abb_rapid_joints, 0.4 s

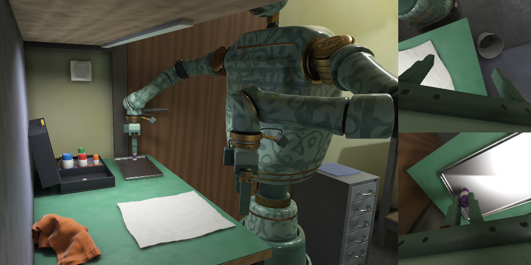R joints 19 88 -45 97 102 -69 47, 333 -535 56, 1 1 -100, 31 95 1, 15. L joints 58 61 -69 130 104 -110 68, 347 250 128, 1 -1 -100, 55 84 0, 110. Torso joints 361. Base. Camera 764 761 404, -50 -85 -19, -86 50 3
T_ROB_R: MoveAbsJ [18.9,87.8,-44.5,97.4,102.4,-68.7,46.9], vmax, fine, tool0;
T_ROB_R: g_MoveTo 14.8;
T_ROB_L: MoveAbsJ [57.7,61.1,-69.2,130.0,103.5,-110.2,67.6], vmax, fine, tool0;
T_ROB_L: g_MoveTo 110.0;
Set_torso [361.5];
Set_base [0.0,0.0,0.0];

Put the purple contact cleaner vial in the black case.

T_ROB_R: MoveAbsJ [21.2,91.1,-41.8,100.0,107.5,-74.4,48.8], vmax, fine, tool0;
T_ROB_R: g_MoveTo 9.8;
Set_base [0.0,0.1,0.0];
